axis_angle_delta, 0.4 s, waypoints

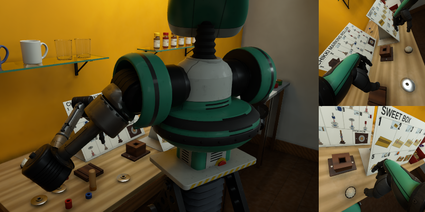R 394 -137 124, -6 21 -98, 89 -43 -15, 38, tips 14 10 124, 15 84 125, 6 43 74, -10 40 66, -22 39 59. L 410 150 170, -3 -14 -99, -76 64 -7, 39, tips 15 -10 124, 15 -84 126, 6 -43 74, -10 -41 66, -22 -39 59. Base. Camera -576 518 660, 80 -51 -32, -53 -85 3

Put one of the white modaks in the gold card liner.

right position: -4.1 5.5 -2.2; rotation: -0.65 0.19 -0.74 0.7; gripper: 3.8; thumb: 0.0 0.0 0.0; index: 0.0 0.0 0.0; middle: 0.0 0.0 -0.1; ring: 0.0 0.0 0.0; little: 0.0 0.0 0.0
left position: 8.0 11.5 -2.4; rotation: -0.02 0.01 1.00 28.1; gripper: 3.9; thumb: 0.0 0.0 0.0; index: 0.0 0.0 0.0; middle: 0.0 0.0 0.0; ring: 0.0 0.0 0.0; little: 0.0 0.0 -0.1
base: 0.0 0.0 0.0
